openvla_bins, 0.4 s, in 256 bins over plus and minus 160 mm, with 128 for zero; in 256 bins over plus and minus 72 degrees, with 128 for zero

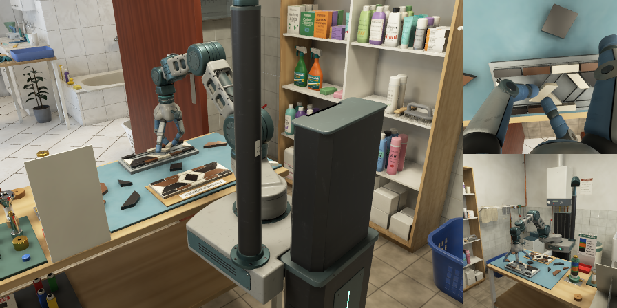R -241 -51 1537, 3 92 39, -97 -7 22, 12, tips 0 -15 157, 117 0 144, 0 16 157, -116 0 144. Base. Camera 1510, -3 -91 -42

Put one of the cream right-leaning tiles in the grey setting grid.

120 142 124 128 116 122 0 128 128 128 128 128 128 128 128 128 128 128 128 128 128 128
